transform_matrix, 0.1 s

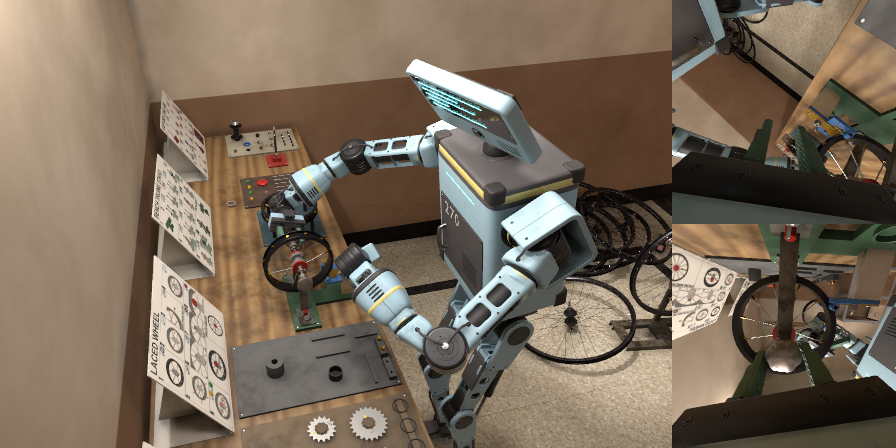R 523 -247 155, 1 100 0, -96 1 -28, 47. L 348 -48 193, -36 -70 -61, 87 -1 -50, 32. Base. Camera 711 1093 1166, -20 -79 -58, -97 25 -1
right matrix: 0.280 -0.960 0.006 0.523 0.001 0.006 1.000 -0.247 -0.960 -0.280 0.003 0.155; gripper: 0.047
left matrix: -0.347 0.865 -0.362 0.348 0.712 -0.009 -0.702 -0.048 -0.610 -0.502 -0.613 0.193; gripper: 0.032
base: 0.000 0.000 0.000

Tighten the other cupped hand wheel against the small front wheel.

right matrix: -0.190 -0.982 0.009 0.524 0.013 0.007 1.000 -0.246 -0.982 0.190 0.011 0.153; gripper: 0.038
left matrix: -0.347 0.865 -0.363 0.349 0.711 -0.010 -0.703 -0.048 -0.612 -0.502 -0.612 0.193
